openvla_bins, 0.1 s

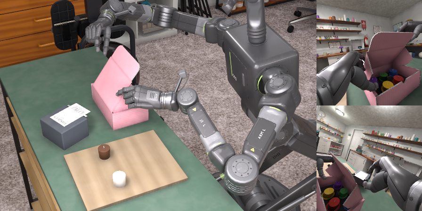R -207 -203 1646, 2 99 -17, -39 -15 -91, 19, tips 15 23 125, 15 71 125, 6 43 74, -10 40 66, -21 39 59. L -101 -24 1566, -62 20 76, 77 35 54, 50, tips 15 -2 124, 15 -90 126, 6 -43 74, -10 -40 66, -22 -39 60. Base. Camera 988, 0 -82 -58

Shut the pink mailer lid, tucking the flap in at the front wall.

128 128 128 128 128 128 50 128 128 128 128 128 128 128 128 128 128 128 128 128 128 128 128 128 128 128 128 128 136 128 128 128 128 128 128 128 128 128 128 128 128 128 128 128 128 128 128
